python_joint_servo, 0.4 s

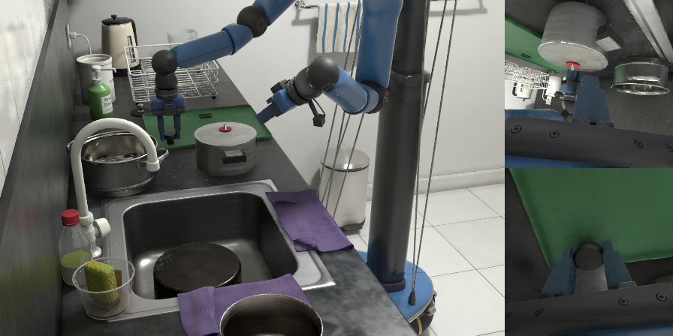R joints -22 48 34 0 -83 -70, 644 7 939, 0 0 -100, -100 -3 0, 37. L joints 43 1 122 56 -112 -65, 432 309 1085, 49 -59 -64, 76 65 0, 0. Torso joints 789. Base. Camera 806 1721 1630, -21 -88 -43, -97 24 -1
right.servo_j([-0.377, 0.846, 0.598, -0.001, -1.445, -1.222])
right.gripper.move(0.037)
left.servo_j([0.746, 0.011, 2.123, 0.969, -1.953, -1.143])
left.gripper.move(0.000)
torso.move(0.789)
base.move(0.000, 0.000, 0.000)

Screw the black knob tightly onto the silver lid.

right.servo_j([-0.399, 0.781, 0.901, -0.001, -1.682, -1.390])
right.gripper.move(0.000)
left.servo_j([0.747, 0.011, 2.122, 0.969, -1.953, -1.143])
